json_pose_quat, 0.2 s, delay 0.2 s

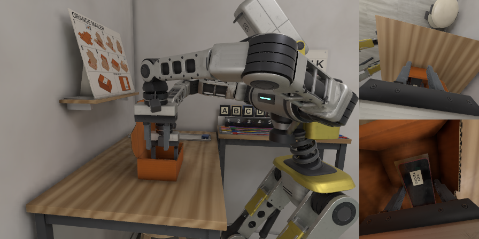R 463 -86 26, 0 0 -100, -97 24 0, 75. L 494 128 161, -2 -9 -100, 97 -26 0, 40. Base. Camera 505 743 349, -12 -98 -18, -99 12 1
{"right": {"position": [0.463, -0.086, 0.026], "rotation": [0.002, 0.616, -0.788, -0.001], "gripper": 0.075}, "left": {"position": [0.494, 0.128, 0.161], "rotation": [0.026, 0.793, 0.608, -0.036], "gripper": 0.040}, "base": [0.000, 0.000, 0.000]}

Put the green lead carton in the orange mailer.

{"right": {"position": [0.459, -0.094, 0.107], "rotation": [-0.011, 0.608, -0.794, -0.006]}, "left": {"position": [0.494, 0.128, 0.162]}}
